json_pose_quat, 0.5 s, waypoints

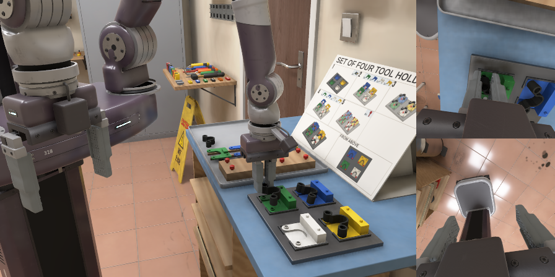R 312 -159 229, 0 0 -100, 0 -100 0, 94. L 376 263 45, 0 1 -100, 65 76 1, 16. Base. Camera 706 -377 444, -56 74 -37, 81 59 -4
{"right": {"position": [0.312, -0.159, 0.229], "rotation": [0.000, 1.000, 0.000, -0.001], "gripper": 0.094}, "left": {"position": [0.376, 0.263, 0.045], "rotation": [0.001, -0.347, -0.938, -0.004], "gripper": 0.016}, "base": [0.000, 0.000, 0.000]}

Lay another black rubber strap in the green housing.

{"left": {"position": [0.375, 0.262, 0.042], "rotation": [-0.001, -0.347, -0.938, -0.004]}}
